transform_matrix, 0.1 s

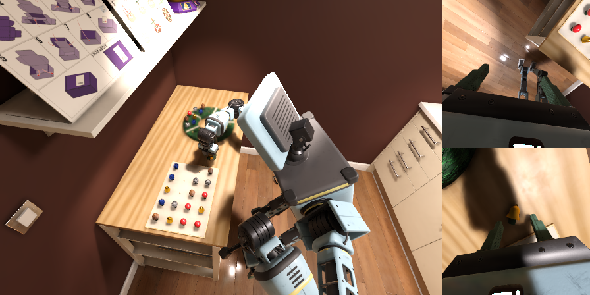R 395 -363 867, -11 -14 -98, -79 61 0, 58. L 364 278 1104, 1 0 -100, 0 -100 0, 110. Base. Camera 499 458 1837, -14 -66 -73, -98 18 3
right matrix: -0.601 -0.792 -0.107 0.395 -0.780 0.610 -0.138 -0.363 0.174 0.000 -0.985 0.867; gripper: 0.058
left matrix: 1.000 0.001 0.007 0.364 0.001 -1.000 -0.001 0.278 0.007 0.001 -1.000 1.104; gripper: 0.110
base: 0.000 0.000 0.000

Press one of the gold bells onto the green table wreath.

right matrix: -0.642 -0.767 -0.022 0.393 -0.766 0.642 -0.028 -0.365 0.036 -0.001 -0.999 0.875
